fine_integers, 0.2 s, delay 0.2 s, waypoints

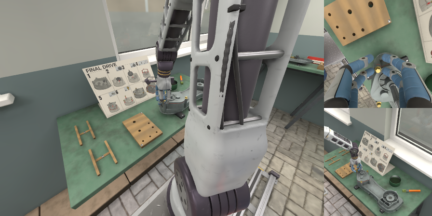R 692 -181 124, 7 3 -100, 92 -38 5, 18, tips 18 -17 147, 18 17 147, -18 18 147, -18 -17 147. Base. Head -39 40. Camera 303 136 490, 59 -48 -64, -63 -77 0
69242,-18104,12404,25984,17400,1103,1787,1842,-1705,14654,1842,1681,14659,-1842,1760,14652,-1842,-1740,14678,0,0,0,-6855,6993

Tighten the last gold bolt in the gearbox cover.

67791,-18194,12346,16006,27423,89,1769,1842,-1704,14706,1842,1658,14646,-1842,1742,14659,-1842,-1775,14688,-6,52,-1,-6851,6992
